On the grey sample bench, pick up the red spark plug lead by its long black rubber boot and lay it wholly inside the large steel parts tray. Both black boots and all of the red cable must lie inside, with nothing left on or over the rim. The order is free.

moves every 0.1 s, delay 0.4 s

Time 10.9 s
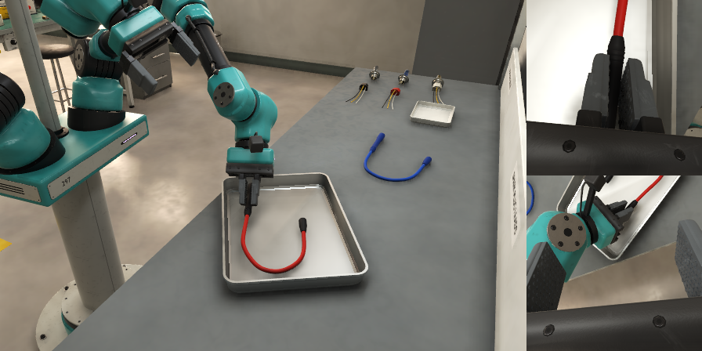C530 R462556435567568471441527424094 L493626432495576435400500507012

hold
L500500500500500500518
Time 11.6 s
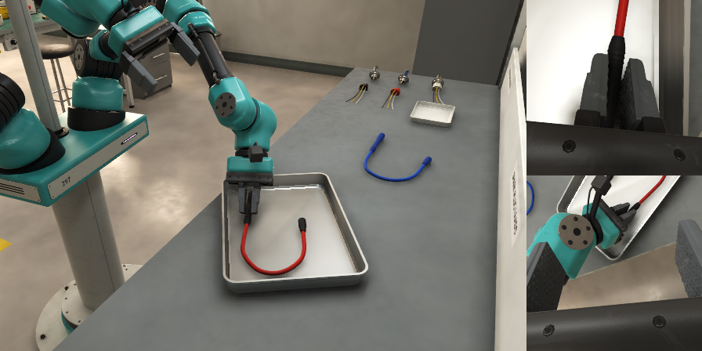C530 R462556435567568471441527424094 L493629432495576435400500507023

L500493500500500500508
L500480500
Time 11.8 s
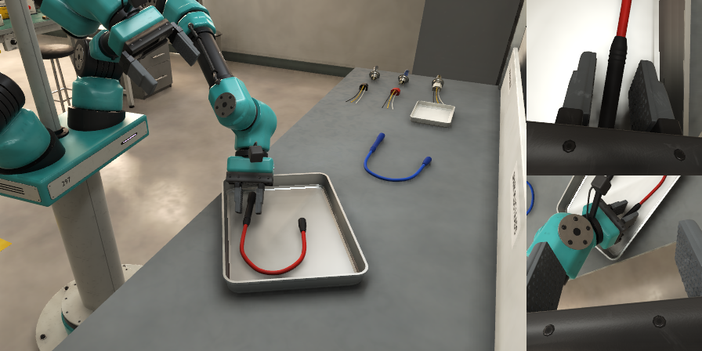C530 R462556435567568471441527424094 L493629432495576435400500507030

L500466502500500500540
L500456507500500500540
L501453514500500500540
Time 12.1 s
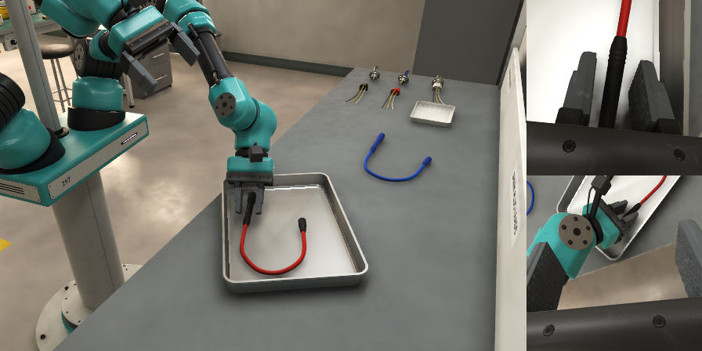C530 R462556435567568471441527424094 L493629432495576435400500507030

L502455519500500500538
L502462521
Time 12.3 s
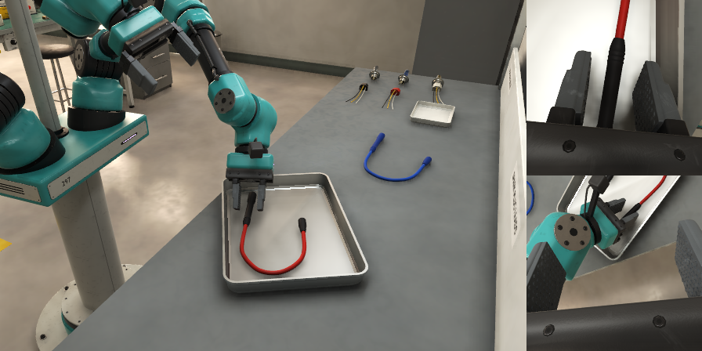C530 R462556435567568471441527424094 L493625432495576435400500507038

L502468520
L502479514
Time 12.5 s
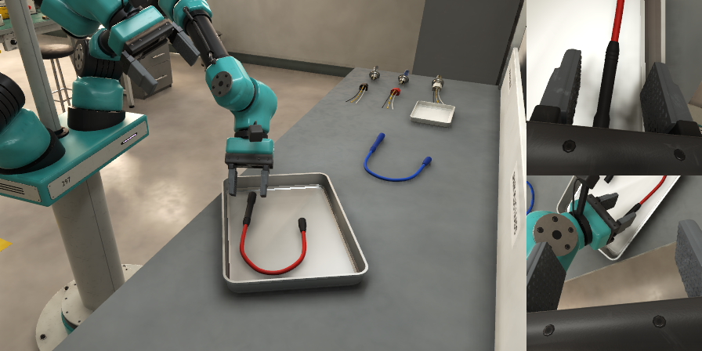C530 R462556435567568471441527424094 L492616433495576435400500507056

L501491506
L500499501
